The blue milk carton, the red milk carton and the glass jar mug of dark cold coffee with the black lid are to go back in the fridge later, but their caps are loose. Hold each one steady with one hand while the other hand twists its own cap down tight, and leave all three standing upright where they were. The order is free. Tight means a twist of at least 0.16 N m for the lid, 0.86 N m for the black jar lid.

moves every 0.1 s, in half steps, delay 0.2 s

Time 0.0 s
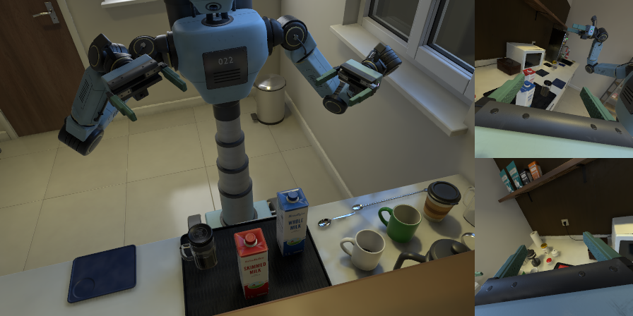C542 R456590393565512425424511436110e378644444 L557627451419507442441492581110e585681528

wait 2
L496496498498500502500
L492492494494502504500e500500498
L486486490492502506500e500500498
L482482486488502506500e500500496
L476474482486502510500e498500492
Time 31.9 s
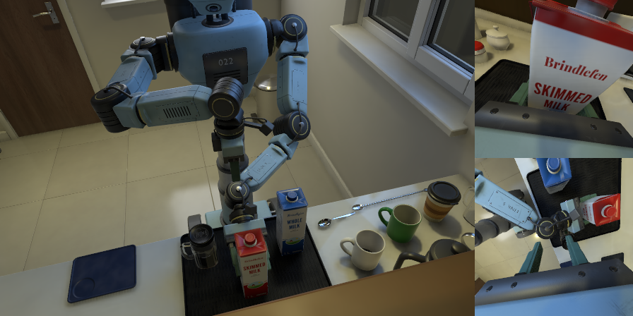C542 R489651404500600500526500403047e419612426 L500702362520534408402501479068e533669470

R500500500500478500500
R500500500500494500500
hold
hold
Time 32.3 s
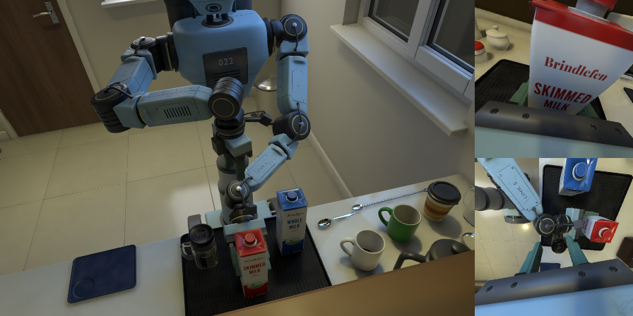C542 R489651404500600500548500412047e419612426 L500702362520534408402501479068e533669470

L500494500
L500486500
L500472500
L498456500498502502497
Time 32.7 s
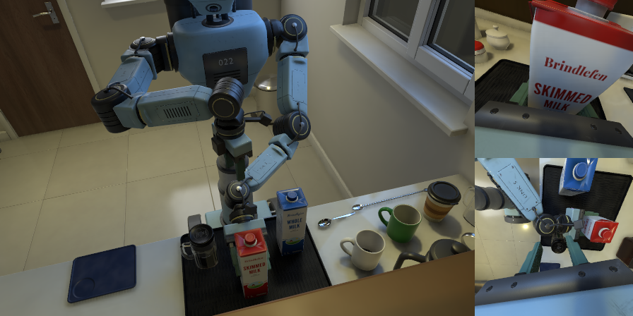C542 R489651404500600500548500412047e419612426 L500702362520535408402501479067e533669471

L498454500
L500464500498500500500
L500476502
hold
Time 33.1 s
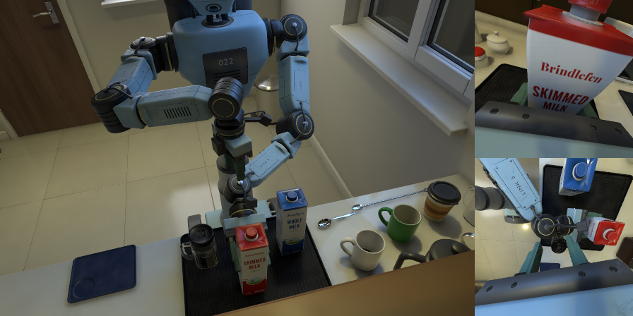C542 R489651404500600500548500412047e419612426 L500695362519535408402500479067e536668470

L500492502
hold
hold
hold
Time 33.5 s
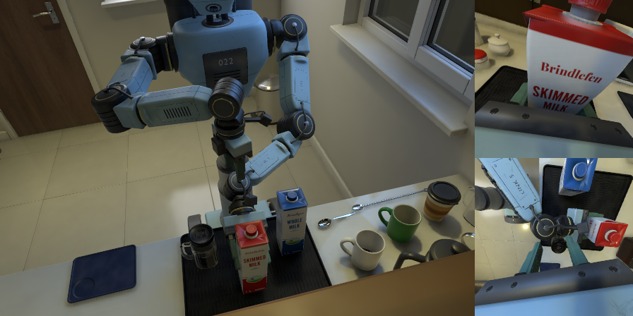C542 R489651404500600500548500412047e419612426 L500694362519535408402500479066e536668470

hold
L498494502
hold
hold
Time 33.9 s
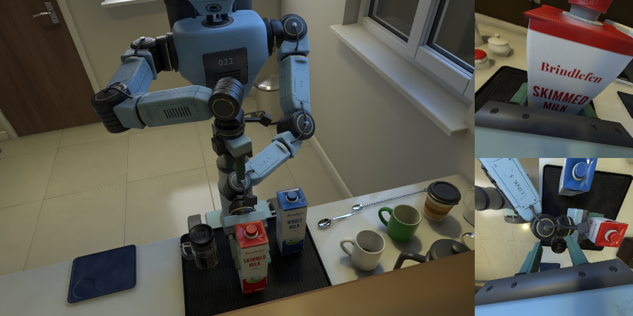C542 R489651404500600500548500412047e419612426 L500694362519534408402500479066e536668470

hold
R500498502500476500500 L496492510498504500500
R500498502500448500500 L492490524498508500500
R500500502498424500500 L484488542500514500500
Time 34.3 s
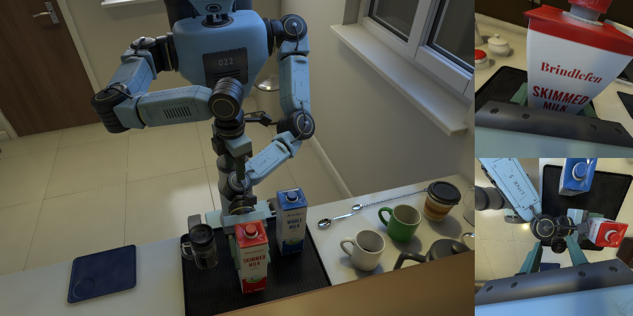C542 R489651404500600500554500416047e419612426 L499693362518534408402500480066e537668470

R500500502498410500500 L478486556500520500500
R500500502500402500500 L469488574498528500500
R500498502500402500500 L465496586498532500500
R500500502500400500500 L469500590498534500500
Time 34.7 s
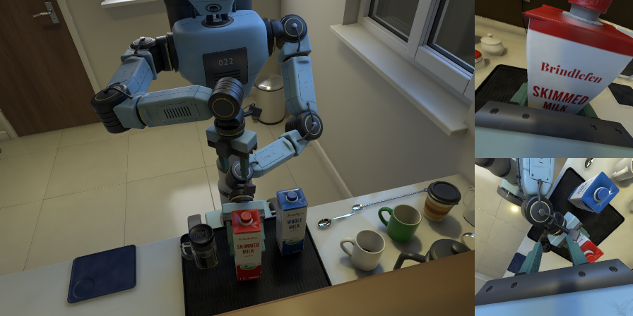C542 R489651404500600500593500463047e419612426 L494692374505535406400500495067e546673475

R498500502500400500500 L477502586498534498500
R500500500500400500500 L481506576498532500500
R500500500498404500500 L484508562498526500500
R500500502498418500500 L490508544498518500500
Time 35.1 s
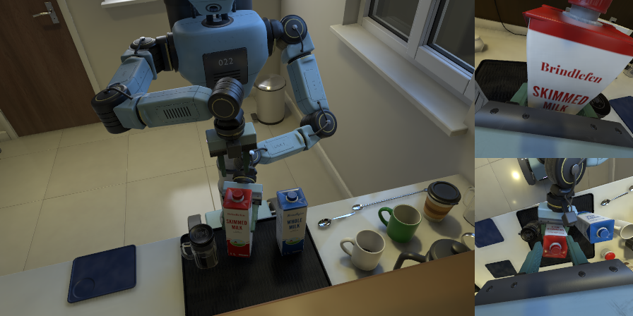C542 R489651404500600501594500535047e419612426 L488693392482535408402500519067e560677484

R498500502500436500500 L492506530498512500500
R500498500500464500500
R500500500500486500500
L500496502
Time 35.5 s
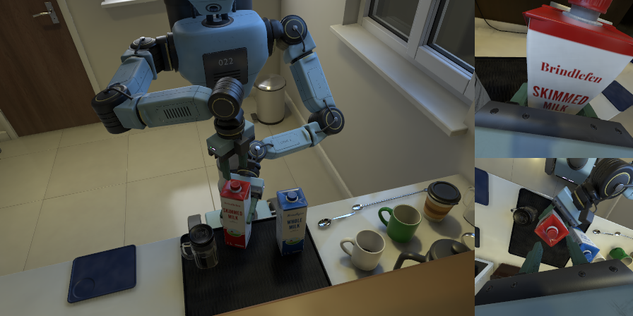C542 R488651404500600500568500574047e419612426 L487695399473534410404500529067e565678487

L500496502
R500502502500502500497
R498512502
R498528500500500500497
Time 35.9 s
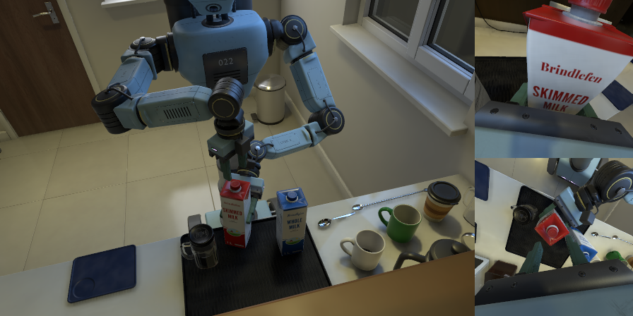C542 R489652404500600500567500574044e419612426 L487695399473534410404500529066e565678487

R496544500
R496552502500500500497
R496548502
R498536502500500500497
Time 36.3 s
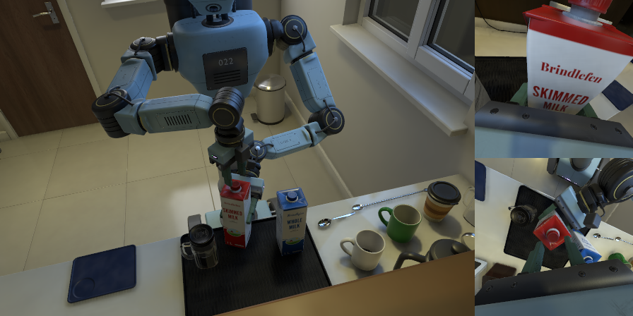C542 R488660404500600500567500574038e417617426 L487695398473534410404500529066e565678487

R500518502
R500506500500500500497
hold
R500500502500500500497
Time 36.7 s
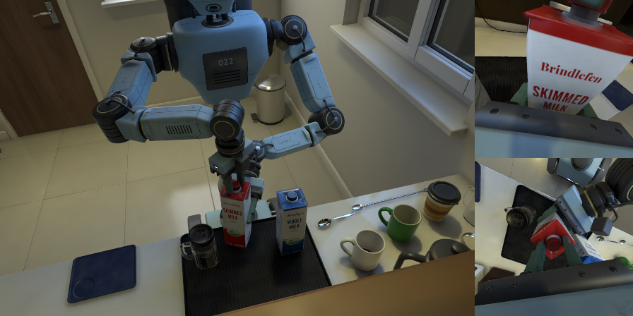C542 R488665404500600501567500574032e417619426 L487695398473534410404500529066e565678487

hold
R500498502500500500497
hold
R500498500500500500497
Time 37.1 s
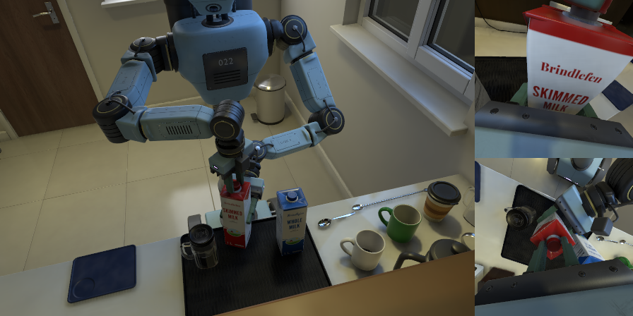C542 R488665404500600501567500574027e417619426 L487695398473534410404500529067e565678487

hold
hold
R500498502498500498497
hold
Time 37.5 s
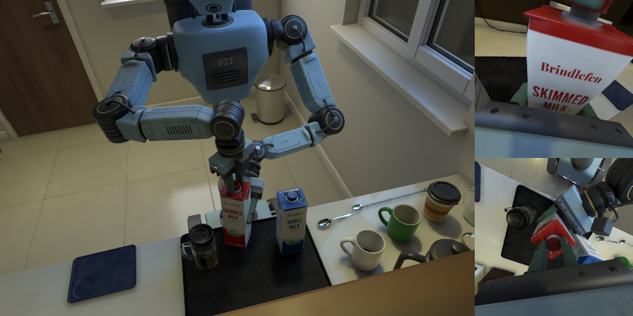C542 R487665404500600501567500574026e417619426 L487695398473534410404500529066e565678487

R500500502500514500500
R500500500500538500500
R500500500500564500500
R500498500500586500500
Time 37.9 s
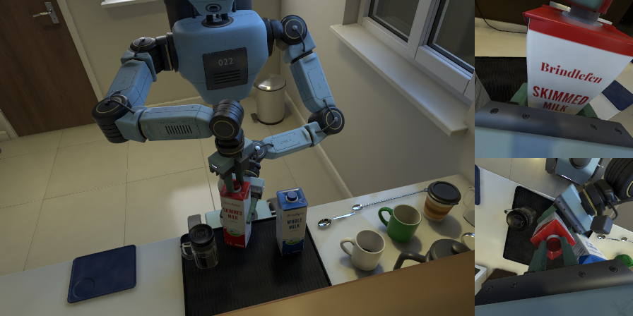C542 R488665404500600500576500565026e416620426 L487695398473534410404500529067e565678487

R500498502502600500500 L500496502500500500500
R500498502502604500500
R500498502502606500500
R500498502502606500500
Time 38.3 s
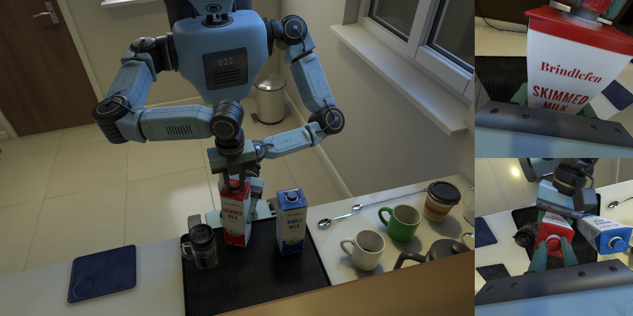C542 R487665404500600500600500503026e416620426 L487695399473535410404500529066e565678487

R500498502502604500500
R500498502502604500500
R500498502500604500500
R500498502502604500500
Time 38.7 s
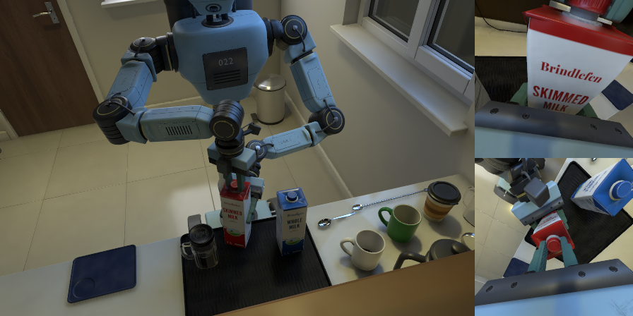C542 R488665404500600500573500432026e417621426 L487695399473534410404500529066e565678487

R500498502502602500500
R498498502502604500500
R500496502502604500500 L500496500
R500496502504604500500
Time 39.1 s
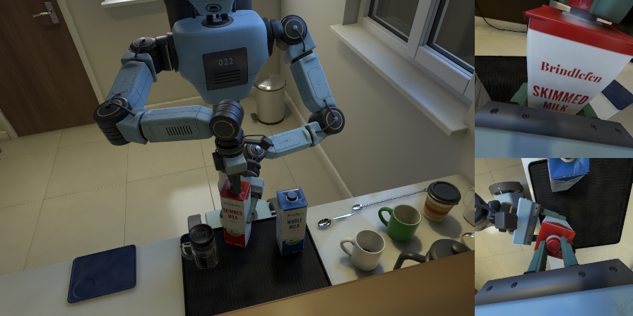C542 R488665404500600499506499400026e416622426 L487695399473535410404500529067e565678487

R500496502504604500500
R500498504504604500500
R500498504504604500500
R500498504504604498500
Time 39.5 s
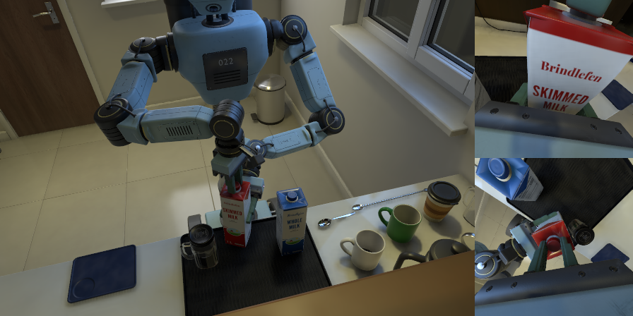C542 R487665404500600499435499424026e417622426 L487695399473535410404500529067e565677487

R500498504502604498500
R500496504502606498500
R502496502504604498500
R502496502504602498500e500492500
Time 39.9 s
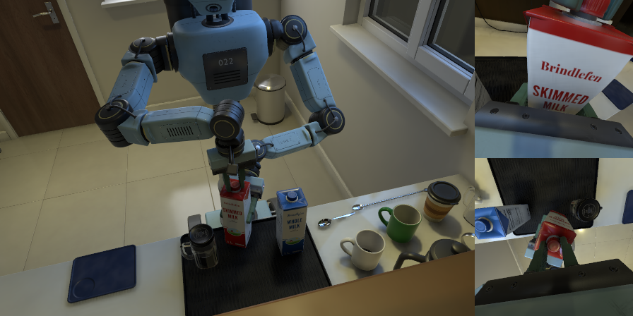C542 R487665404499600498400499491026e417623426 L487695399473534410404501529067e565677487

R502498502502604498500e494484500
R502496504502604498500
R500498504502594498500
R502496502502580498500
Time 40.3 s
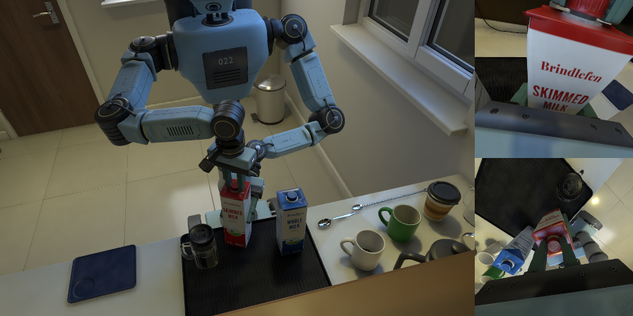C542 R487665404499600500422499562026e417622426 L487695399473534410404501529067e565677487

R500496500500556498500
R500496500500528500500
hold
hold
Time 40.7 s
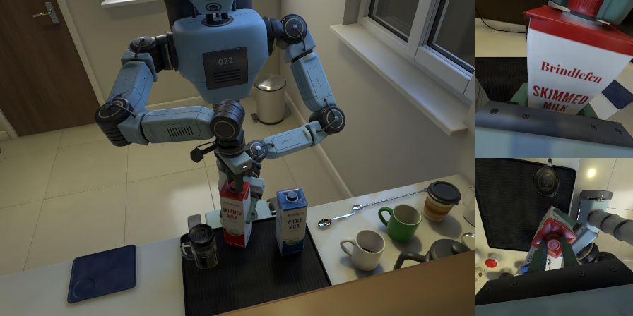C542 R488665404500600501452499587027e417622426 L487695398472534410405501530067e565677487

hold
hold
R498496500498504500510
hold
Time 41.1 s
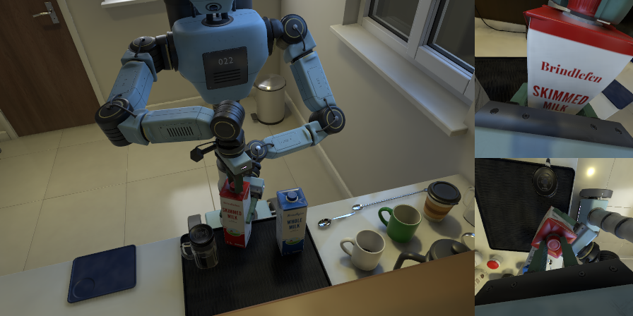C542 R488665404500600501452499587026e417622426 L487695398472534410405501530067e565677487

hold
hold
R500496502500500500512
R500486502
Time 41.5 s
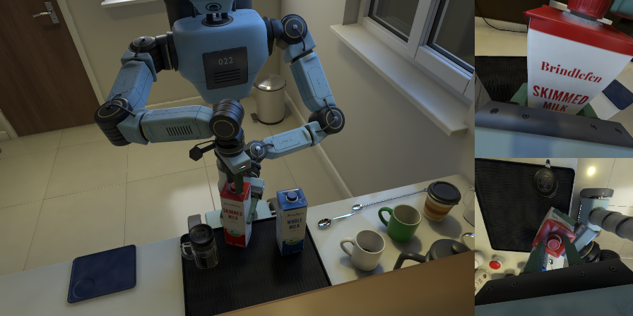C542 R487665404500600500453500588036e417622426 L487696398473535410404500529067e565677487

R500468502 L502492496500498502500
R500452502e502462498 L504490486500494500500
R494442512e490448500 L508486470498488500500
R480442530e476442502 L510484454498482500500
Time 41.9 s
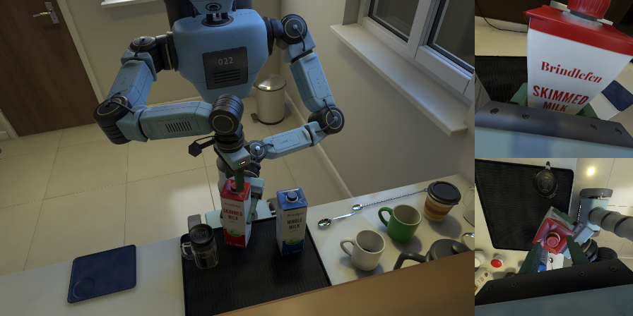C542 R487659404500600500453500588048e417618426 L487695397475535410404500527067e564677486

R470452546e460448506 L514484440500476500500
R466466550e458454508 L517486426502468500500
R470480544e464466508 L525488416500466500500
R478488532e474480506 L535492408500464500500
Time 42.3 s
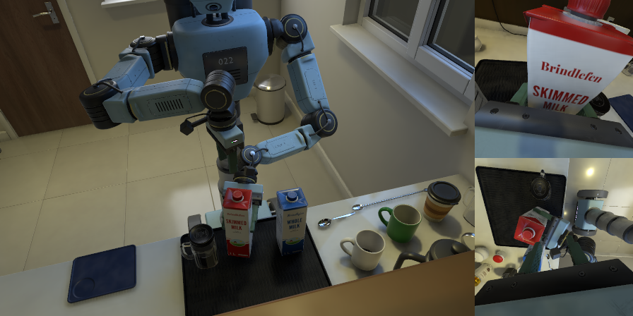C542 R482648412500600499453501588048e410607427 L490693384491534406400500509067e554676481

R488494518 L539504412502466500500
R496496508 L533516424500470502500
L522528450500478502500
L510530476500488500500
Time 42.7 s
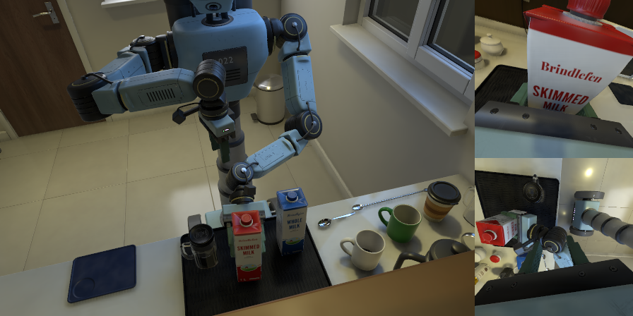C542 R479647417500600500453500588048e406604428 L498694365514534407401500485067e539670472

L502530494
L500526500
L498518502
hold
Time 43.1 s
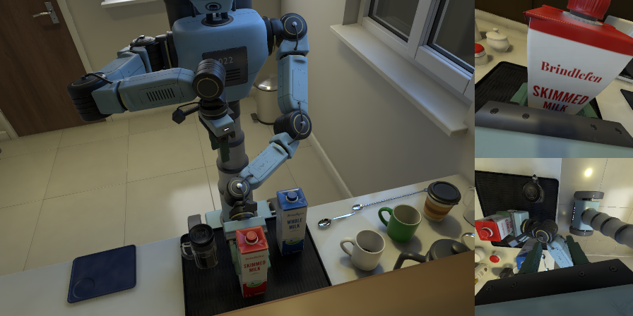C542 R479647417500600500453500588048e406604428 L500701362519534408402500479067e533668471

hold
hold
L500506502502500502513
hold
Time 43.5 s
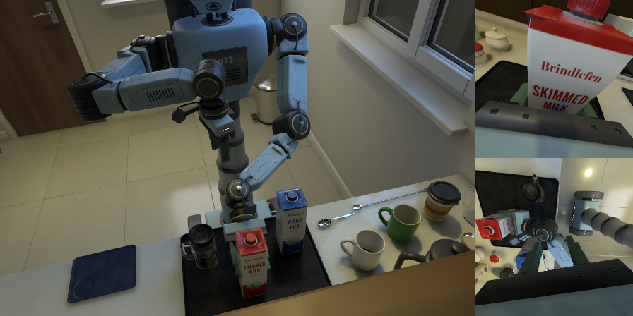C542 R479647417500600500453500588048e406604428 L499701362519534408402501480067e533668471

hold
hold
L502502502500498500527
L500498514
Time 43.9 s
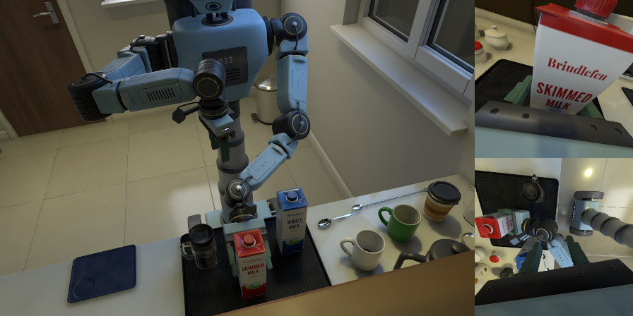C542 R479647417500600500453500588048e406604428 L499702362519534408402500480080e533668471

L494494530
L492488552
L489482572
L485470584504500500500
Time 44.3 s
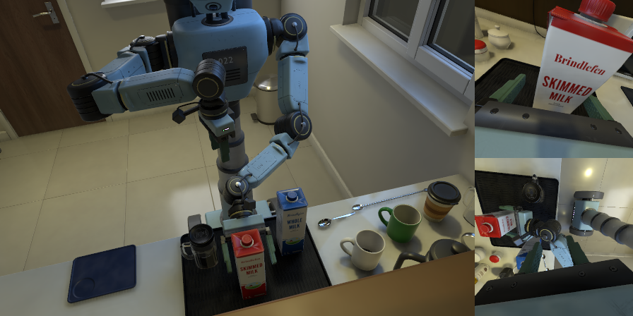C542 R479647417500600500453500588048e406604428 L498701368520534408402500479107e536672474

L485458586510500502500
L487448578514500502500
L488446566516500502500
L490456548512500502500
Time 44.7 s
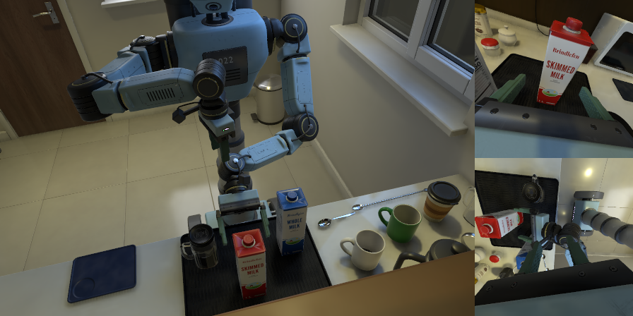C542 R479647417500600500453500588048e406604428 L494693386519540410402500480107e542678480

L494470530508500502500
L498486514
L500494504502500500500
hold
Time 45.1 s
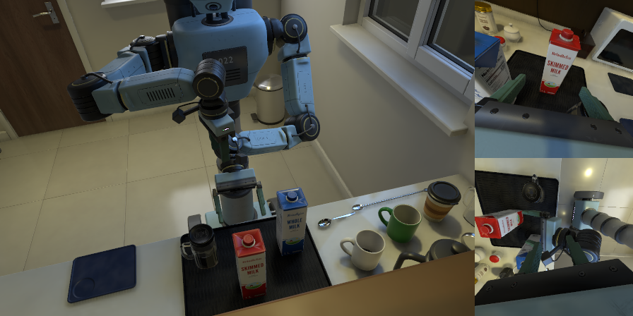C542 R479647417500600500453500588048e406604428 L493686394518546413402500480107e543678481

hold
hold
hold
L500500498
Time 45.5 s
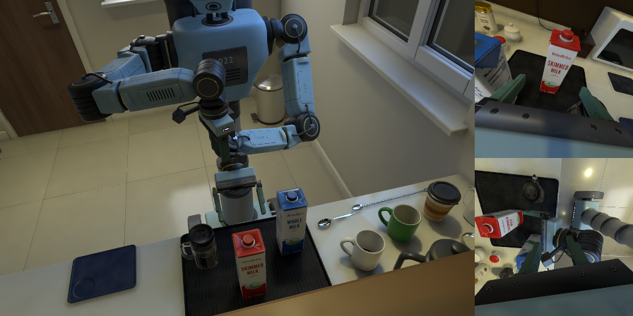C542 R479647417500600500453500588048e406604428 L493686394518547414402500480107e543678481

hold
hold
hold
hold
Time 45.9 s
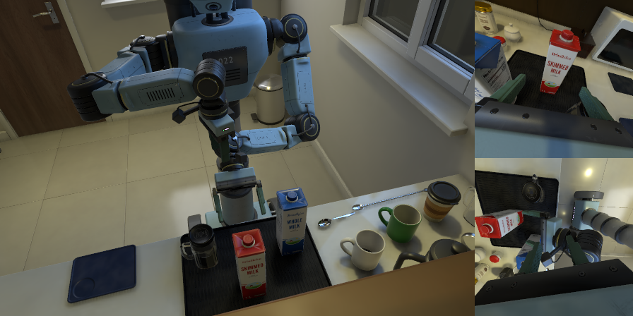C542 R479647417500600500453500588048e406604428 L493686393518547413402500480107e543678481

hold
hold
hold
hold
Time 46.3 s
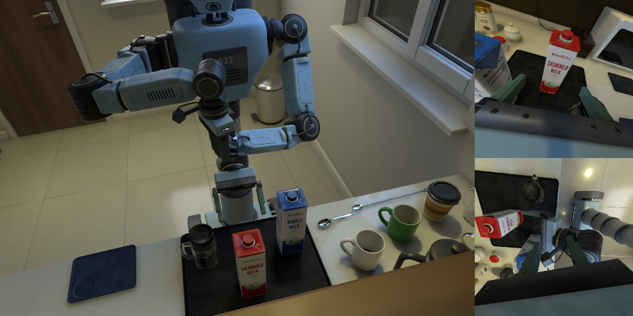C542 R479647417500600500453500588048e406604428 L493686393518547413402500480107e543678481

hold
hold
hold
hold
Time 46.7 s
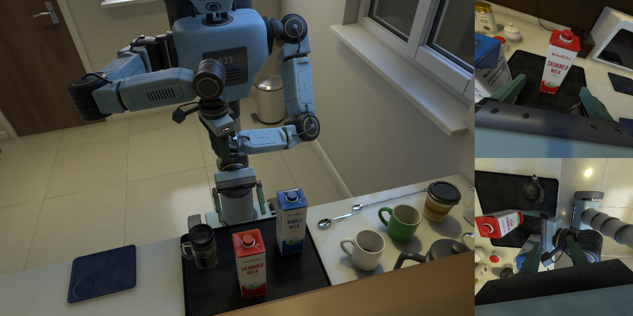C542 R479647417500600500453500588048e406604428 L493686393518547413402500480107e543678481

done
